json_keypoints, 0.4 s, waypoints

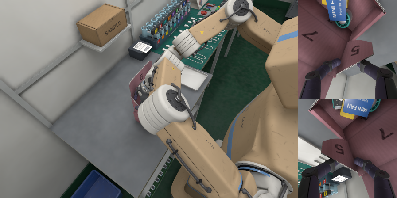R 521 -97 993, 45 -11 -89, 61 76 21, 28, tips 0 -23 146, 0 22 146. L 517 94 992, 44 12 -89, -64 74 -21, 29, tips 0 23 146, 0 -22 146. Base. Camera 179 406 1644, 37 -45 -81, -82 -56 -7
{"right": {"points": [466.8, -83.4, 1099.1, 506.0, -115.2, 987.5, 535.4, -78.1, 997.8], "thumb": [0.0, -23.3, 145.7], "index": [0.0, 21.7, 146.1]}, "left": {"points": [464.7, 79.9, 1098.6, 501.6, 112.3, 986.5, 532.7, 76.5, 996.9], "thumb": [0.0, 23.4, 145.5], "index": [0.0, -21.7, 146.1]}, "base": [0.0, 0.0, 0.000]}

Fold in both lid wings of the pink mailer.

{"right": {"points": [465.2, -76.9, 1098.1, 503.6, -109.9, 986.3, 536.7, -72.4, 998.5], "thumb": [0.0, -23.1, 146.0], "index": [0.0, 25.4, 147.2]}, "left": {"points": [463.1, 71.8, 1097.9, 499.6, 105.6, 985.8, 534.0, 70.2, 997.8], "thumb": [0.0, 23.4, 146.1], "index": [0.0, -24.6, 147.2]}}
